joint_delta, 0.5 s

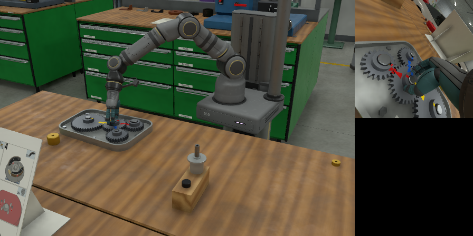R joints 38 41 -5 82 49 51 -95, 510 -263 46, 0 0 -100, 92 39 0, 32, tips 12 17 104, 18 62 105, 3 62 105. Torso joints 537. Base. Camera 1419 663 669, -74 -51 -43, -57 82 -1

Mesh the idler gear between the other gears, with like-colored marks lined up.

R501499501502501498498502t500498500i500502500m500502500 B500500500
